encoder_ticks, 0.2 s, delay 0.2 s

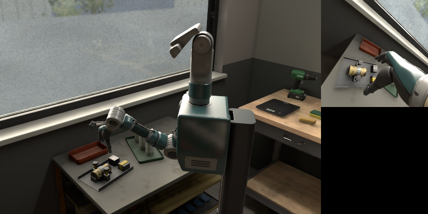R joints 15 26 -6 117 -3 -106 53, 500 -302 1021, 2 0 -100, 65 -76 1, 96, tips 15 -12 123, 21 106 124, 4 106 125, -13 107 122, -28 104 102. Torso joints 833. Base. Camera 31 973 1800, 14 -91 -39, -99 -16 1
2219,2343,1980,3379,2011,838,2653,96,15,-12,123,21,106,124,4,106,125,-13,107,122,-28,104,102,833,0,0,2048

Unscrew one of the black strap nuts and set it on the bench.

2211,2340,1981,3377,2001,836,2648,96,15,-12,123,21,106,124,4,106,125,-13,107,122,-28,104,102,833,0,0,2048
